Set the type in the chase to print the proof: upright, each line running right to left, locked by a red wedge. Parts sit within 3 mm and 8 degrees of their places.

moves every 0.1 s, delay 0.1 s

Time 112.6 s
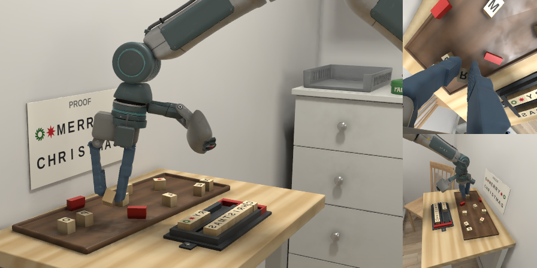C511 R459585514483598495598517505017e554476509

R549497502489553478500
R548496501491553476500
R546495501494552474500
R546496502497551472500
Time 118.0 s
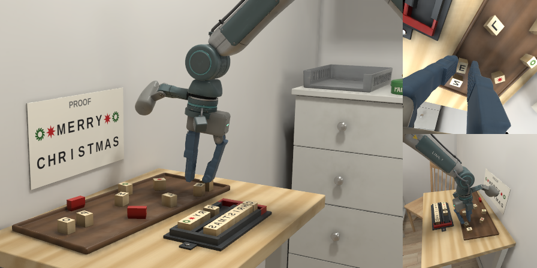C511 R495588559488599503405488530024e571464527

hold
hold
R501504500
R501509500
R501512500
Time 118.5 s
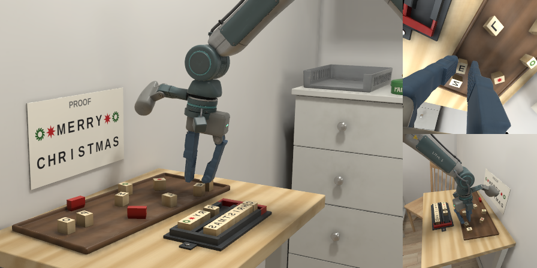C511 R495588559488599503405488530024e570464527

R501510500
R502508499
R501505499
R501502500
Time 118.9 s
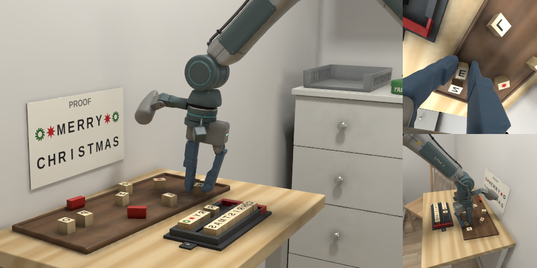C511 R495593559488599503405488530024e568466528

hold
hold
hold
R501499499501499500486
hold
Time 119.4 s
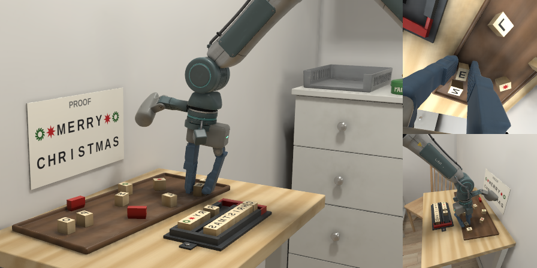C511 R495594559488599503405488530024e568467528

R501498499500500500500
hold
R501493500
R501484500
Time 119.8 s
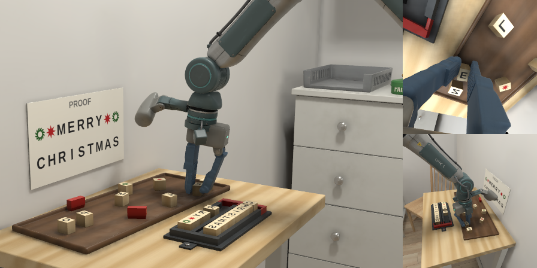C511 R495594559488599503405488529018e568466528

R501478498500498500500
R502478495500495500500
R505483489500488499500
R508490481499479499500
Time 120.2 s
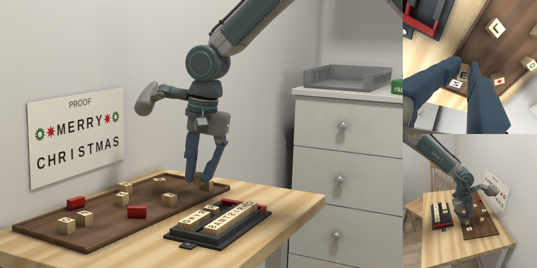C511 R495587558488599503404488526018e571463526

R512496471499468499500
R516498462498458500500
R519499457498452501500
R521499457497450502500
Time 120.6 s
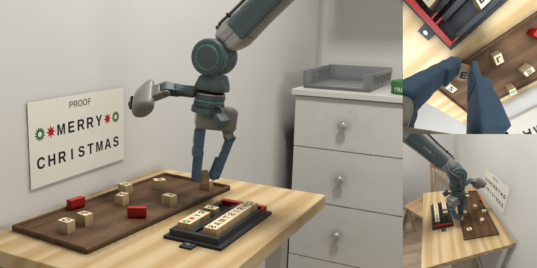C511 R500584547489599497402489482018e575459522

R520501461497453502500
R517502467497460503500
R513503475498469503500
R509503483498479502500
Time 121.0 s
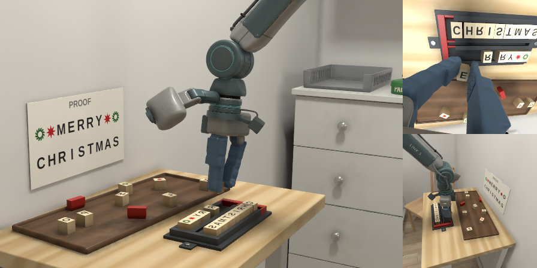C511 R508585530490599488435485425018e579455517

R505502491498488501500
R503501496499495500500
hold
hold
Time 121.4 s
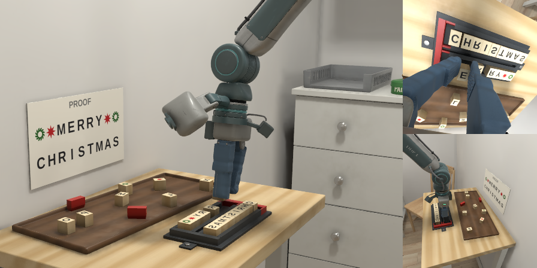C511 R510586526491598484453482413018e579455516

hold
R501505501503501498500
R501510502506502497500
R501512501505501498500
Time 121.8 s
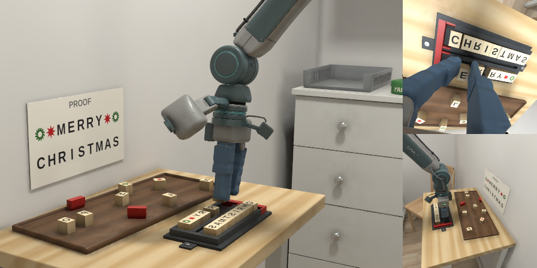C511 R510588526493599487452485414018e579455516

R501510500
R502507500
R501505500
R501502500
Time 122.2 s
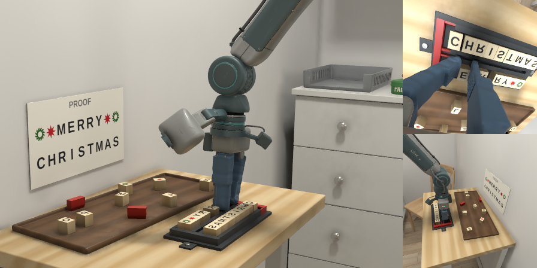C511 R510592526494599490451489413018e576457516

hold
hold
R501500500500500500510
R501500500501500500506
hold
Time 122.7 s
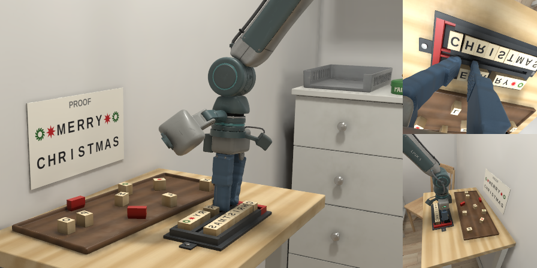C511 R510593526494599490451489413022e575457516

R501500500500500500500
R501495500
R501485500
R499478500
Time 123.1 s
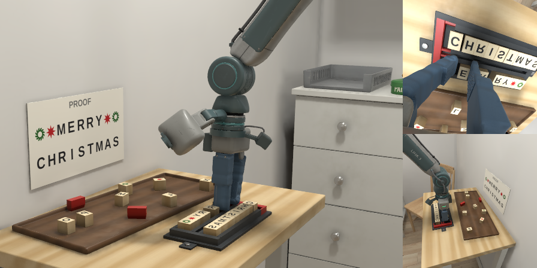C511 R510592526495599491451489413024e575457516

R495478501
R485485503500499500500
R472492506500498500500
R459498509500497500500
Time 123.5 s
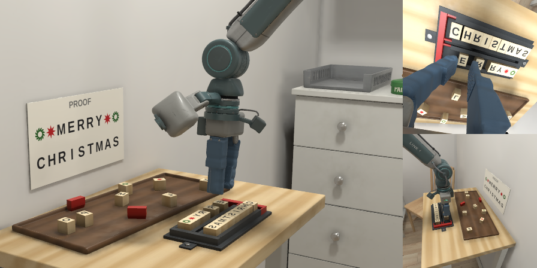C511 R506584527494599491452489413024e578455515

R446499512500496500500
R439500514500495500500
R437500515500495501500
R441501514500496501500
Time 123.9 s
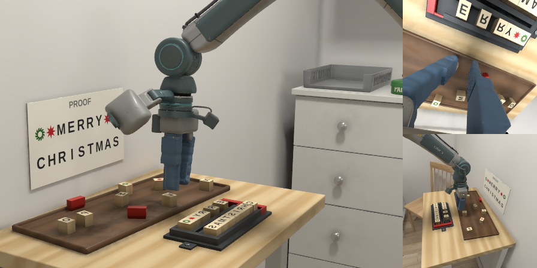C511 R485584531496599490457489410024e564466518

R449502512500497501500
R461504509500497501500
R474505506
R486503503
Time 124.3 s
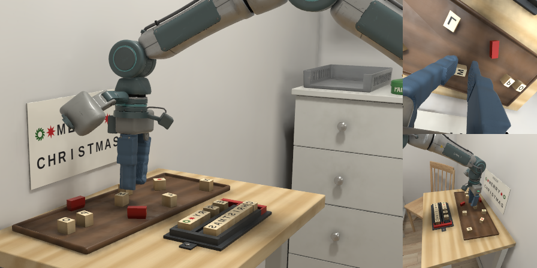C511 R462586536497599490462489408024e550483521

R495501501
hold
hold
hold
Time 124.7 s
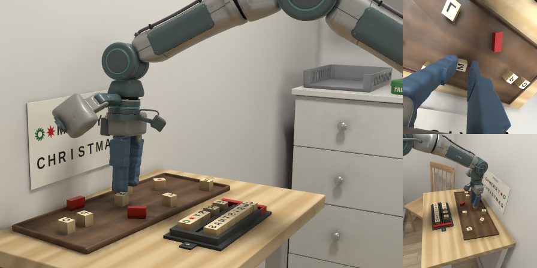C511 R459587536496599490462489408024e548487522

hold
R501498501
hold
R502498501
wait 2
R501501500500500500506
R501503500
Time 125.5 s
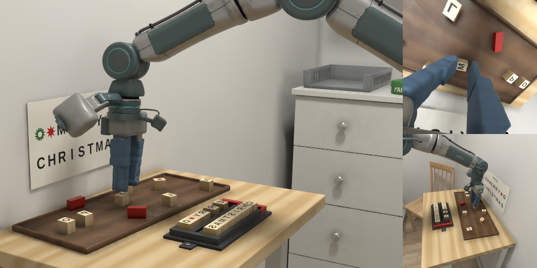C511 R459587537496599490462489408024e548487522

R501505500
R501505500
R501508500
R502510500
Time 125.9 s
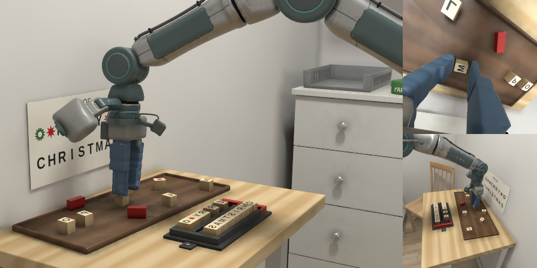C511 R459590537496599490462489408030e547488522

R502508500
R501505500
hold
hold
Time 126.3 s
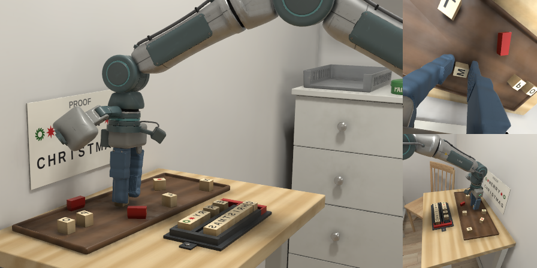C511 R459593537496599490462489408030e546490522

hold
R502499500501500501485
hold
R501498500500500500500
hold
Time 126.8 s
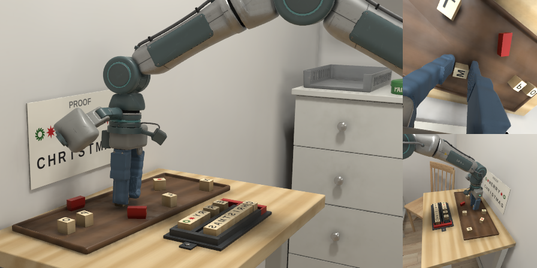C511 R459594536495599491462490408025e547489522

hold
hold
R502497500
R502489500
R502480500
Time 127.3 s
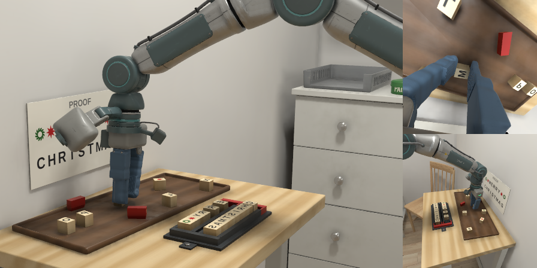C511 R459593537496599490462489408024e547489522

R506476500500497500500
R513479499500492500500
R527486498501482500500
R541492497501471499500
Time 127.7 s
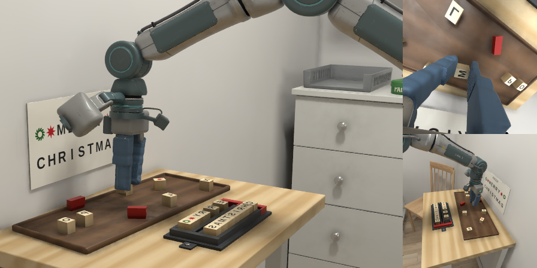C511 R461586536496599490465489407024e550484521

R557497497501460499500
R568499497501452498500
R574499497500448498500
R572499497499448497500
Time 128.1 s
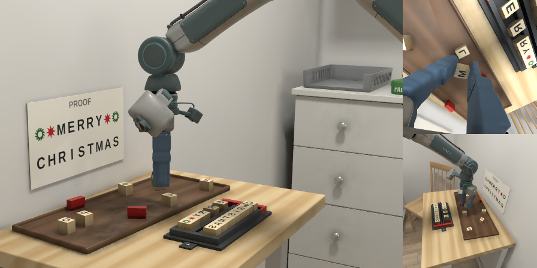C511 R483584535501600492522492403024e562469519

R564501498498453497500
R553503499498461497500
R537504499498472497500
R523504499499482498500
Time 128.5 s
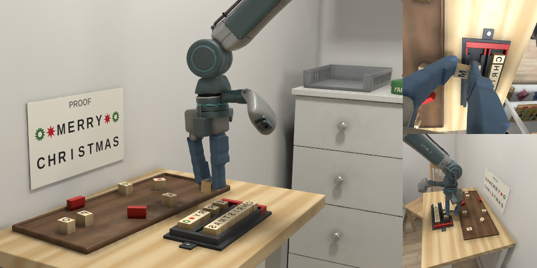C511 R510585535508599493578490439024e574458518

R511502500500492498500
R505500500500498499500
hold
hold
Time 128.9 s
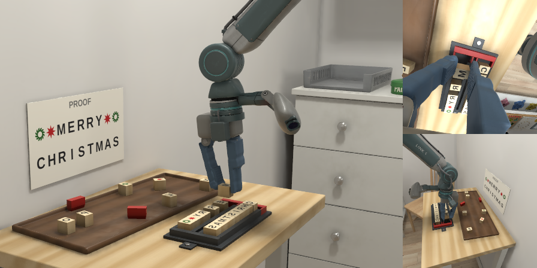C511 R516586535511599494587487452024e576457518

R501504500
R501510501
R501512501
R501510500
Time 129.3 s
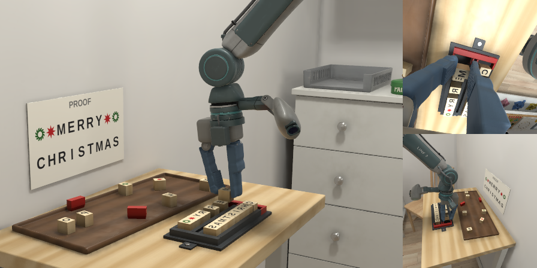C511 R516589535511599494587487452024e575458518

R500508498
R499506496
R498502495
R498499495
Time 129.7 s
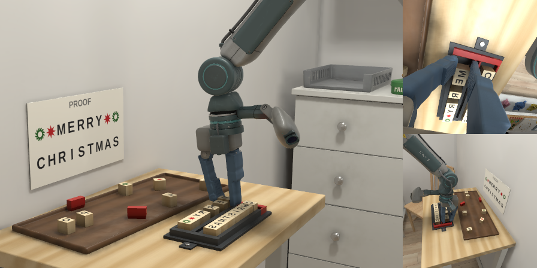C511 R516593534511599494587487452024e572460519

R497499493
R495499490
R494499487
R493499487
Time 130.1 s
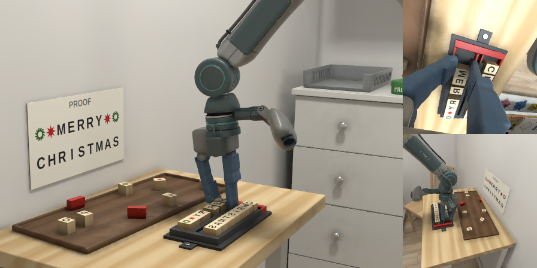C511 R514593530511599494587487452024e571460517

R495499489
R497500493
hold
hold
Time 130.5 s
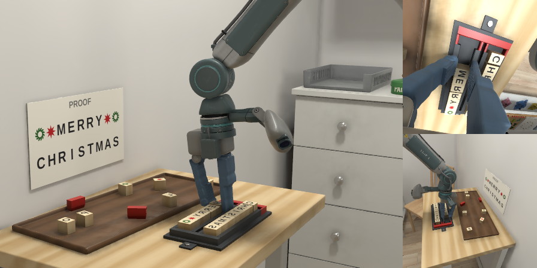C511 R512593526511599494587487452024e570461515

hold
R501500500500500500517
hold
hold
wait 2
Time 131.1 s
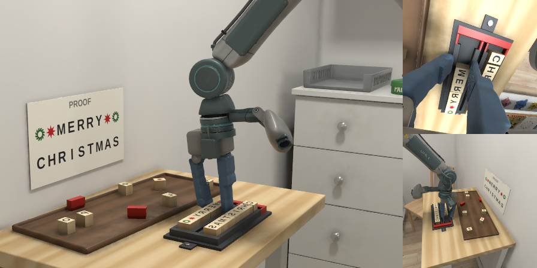C511 R512593526511599493587487452032e570461515

hold
R501495500
R501485500
R499478500500499501500
R495478499500497501500
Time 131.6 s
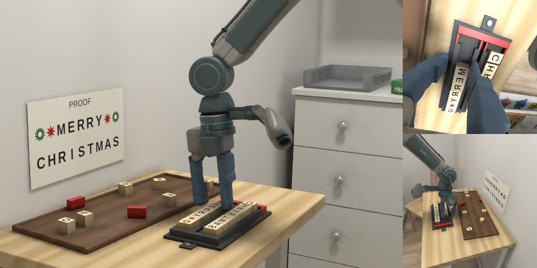C511 R511592526511599493587487452041e571460515

R486484497500494500500
R473492495500489501500
R459498493500484501500
R446501491501479501500
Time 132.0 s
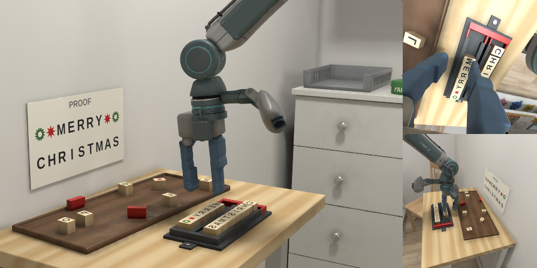C511 R507584525511599494590488458041e571460513

R442502490501477501500
R448503490501479502500
R461503493500485502500
R474503496500490502500
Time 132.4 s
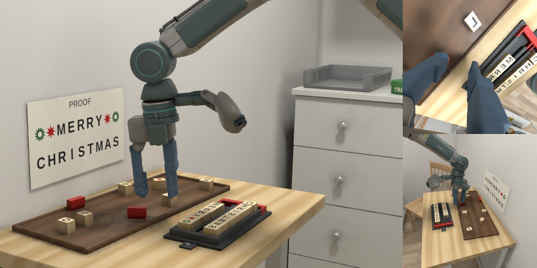C511 R484585521511599498598489487041e557472511

R486503499500494501500
hold
R500499500
hold
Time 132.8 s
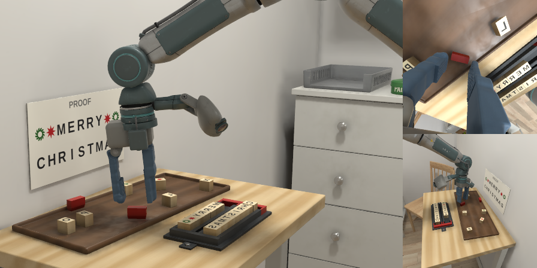C511 R474587519510599499599490501041e552478510

hold
R501504500
R501509500
R501512500
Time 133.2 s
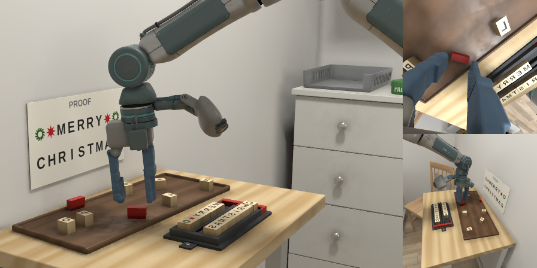C511 R474587519510600500600490500041e552478510

R501511501
R502508501
R502505501
R501501500
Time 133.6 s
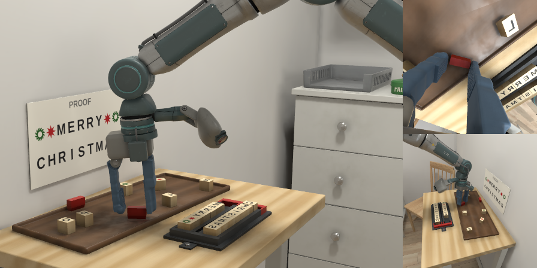C511 R474593519510599500599490500041e550481510

hold
hold
hold
R501499500500500500485
hold
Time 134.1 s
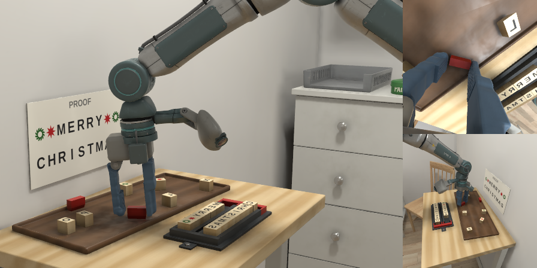C511 R474593519510600500600490500041e550481510

hold
R502498501
hold
hold
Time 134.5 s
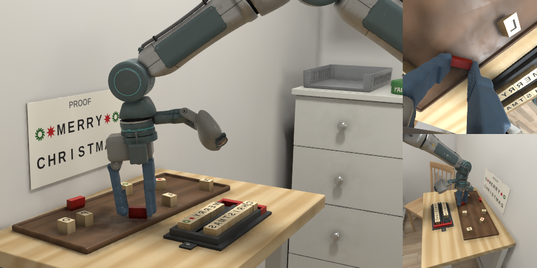C511 R474593519510599500599490500035e550481510

R501493500
R501484500
R503477500
R507477501500501500500
